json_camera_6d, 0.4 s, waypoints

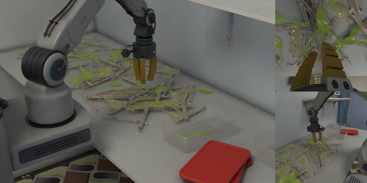R 25 -44 1742, 1 92 38, 79 23 -57, 26. Camera 768, -3 -91 -41
{"arm": {"position": [0.025, -0.044, 1.742], "rotation": [0.619, -0.306, 0.723, 0.785, 0.233, -0.574], "gripper": 0.026}}

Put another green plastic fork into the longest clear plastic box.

{"arm": {"position": [-0.011, -0.060, 1.789], "rotation": [0.601, -0.259, 0.756, 0.799, 0.215, -0.561], "gripper": 0.025}}
